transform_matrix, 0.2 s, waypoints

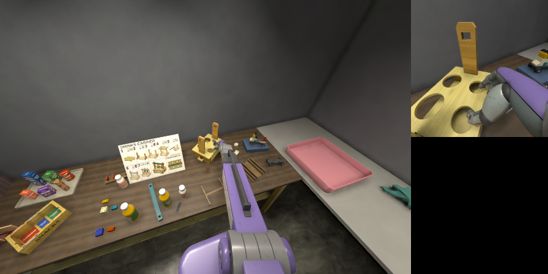R 728 -168 107, 49 38 -79, 62 -79 0, 34, tips 15 11 122, 15 84 122, 6 36 87, -8 31 78, -18 32 70. Base. Camera 35 144 897, 70 -23 -67, -31 -95 0
matrix: 0.619 0.616 0.487 0.728 0.487 -0.788 0.377 -0.168 0.616 0.004 -0.788 0.107; gripper: 0.034; thumb: 0.015 0.011 0.122; index: 0.015 0.084 0.122; middle: 0.006 0.036 0.087; ring: -0.008 0.031 0.078; little: -0.018 0.032 0.070
base: 0.000 0.000 0.000

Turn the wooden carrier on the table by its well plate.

matrix: 0.619 0.616 0.487 0.736 0.487 -0.788 0.377 -0.160 0.616 0.003 -0.788 0.092; gripper: 0.033; index: 0.015 0.083 0.122; middle: 0.007 0.037 0.087
